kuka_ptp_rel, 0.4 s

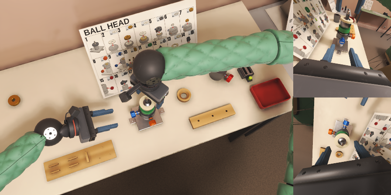R joints 104 31 -84 118 107 -96 -37, 591 11 184, 0 0 -100, 81 58 0, 73. L joints 96 73 -101 132 145 -30 117, 578 149 107, 8 -94 -34, -100 -8 0, 45. Torso joints 464. Camera 295 99 950, 36 -10 -93, -26 -97 0

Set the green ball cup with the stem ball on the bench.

R: PTP_REL {A1 -0.12, A2 -0.81, A3 -0.46, A4 0.11, A5 -0.45, A6 0.47, A7 1.46}
L: PTP_REL {A1 0.06, A2 0.04, A3 0.03, A4 0.02, A5 0.03, A6 -0.05, A7 0.04}
